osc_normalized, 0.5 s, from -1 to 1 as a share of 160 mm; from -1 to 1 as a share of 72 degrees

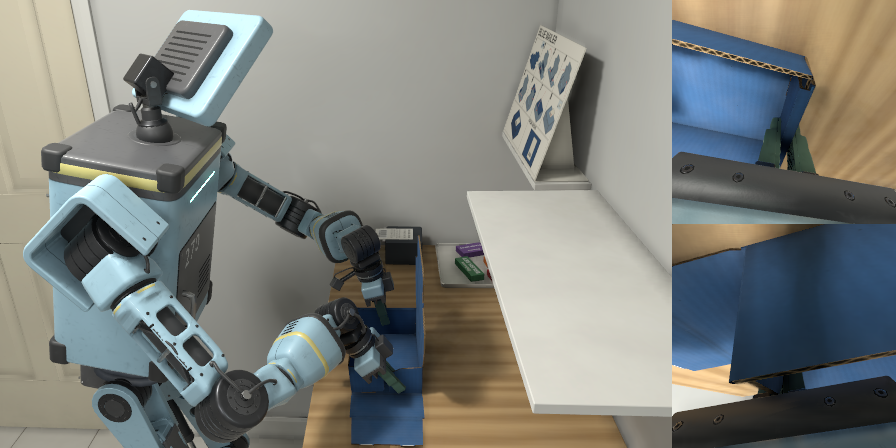R 510 -84 26, 60 2 -80, -3 100 0, 2. L 478 141 47, 26 1 -97, -3 100 0, 9. Base. Camera 501 -1133 865, -9 91 -41, 100 9 -4

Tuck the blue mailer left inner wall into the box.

[-0.002, 0.003, 0.000, -0.003, -0.001, 0.002, 0.60, 0.000, 0.000, 0.000, 0.000, 0.000, 0.000, 1.00, 0.000, 0.000, 0.000]
